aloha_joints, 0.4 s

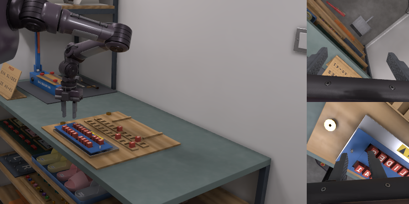R joints 52 69 -86 122 -69 -28 -38, 305 -259 83, 0 0 -100, -7 -100 0, 36. L joints -28 130 30 111 -72 30 137, 443 320 364, 0 0 -100, 0 100 0, 110. Torso joints 885. Base. Camera -1256 -801 683, 95 10 -31, 13 -99 5
[-0.491, 2.269, 0.532, 1.945, -1.256, 0.526, 2.383, 1.00, 0.910, 1.206, -1.503, 2.135, -1.200, -0.483, -0.671, 0.33, 0.885, 0.000, 0.000, 0.000]

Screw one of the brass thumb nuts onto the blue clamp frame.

[-0.487, 2.268, 0.532, 1.946, -1.259, 0.528, 2.383, 1.00, 1.040, 1.030, -1.576, 2.024, -1.248, -0.441, -1.448, 0.33, 0.884, 0.000, 0.000, 0.000]
